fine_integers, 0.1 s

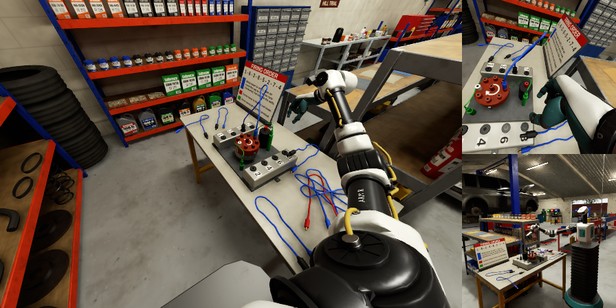R 494 -614 269, 9 34 -94, 94 -34 -4, 23, tips 15 20 125, 15 73 125, 6 44 74, -10 40 66, -21 39 59. Base. Head -30 42. Camera 76 -48 651, 62 -37 -69, -50 -87 1
49368,-61363,26948,-23705,-16419,-3887,2336,1467,1999,12459,1547,7293,12534,604,4376,7445,-953,3988,6601,-2102,3927,5918,0,0,0,-5227,7354

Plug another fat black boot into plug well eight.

48092,-63560,23323,-22199,-18472,-3455,2336,1475,1986,12444,1540,7345,12536,602,4385,7372,-956,3980,6599,-2081,3924,5916,1,-2,-1,-5225,7354
